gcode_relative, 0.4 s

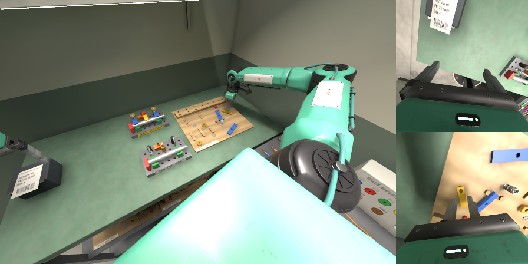R 509 -639 919, 0 -1 -100, -36 93 0, 27. L 566 237 1093, 0 0 -100, 0 -100 0, 110. Base. Head -40 48. Camera 115 -52 1444, 51 -43 -75, -64 -77 0

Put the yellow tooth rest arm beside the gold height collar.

T1 G91 G1 X2.5 Y0.6 Z-27.0 A0.0 B0.0 C0.0 S32.2
